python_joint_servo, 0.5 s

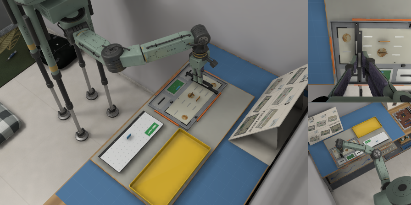R joints 11 102 -84 69 96 -97 -128, 806 258 69, 9 1 -100, 13 -99 0, 11. Torso joints 568. Camera 1366 -527 1165, -44 39 -80, 69 72 -3
arm.servo_j([0.191, 1.785, -1.466, 1.209, 1.668, -1.689, -2.234])
arm.gripper.move(0.011)
torso.move(0.568)

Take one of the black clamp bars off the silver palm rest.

arm.servo_j([-0.121, 1.775, -1.491, 0.984, 1.653, -1.712, -2.148])
arm.gripper.move(0.000)
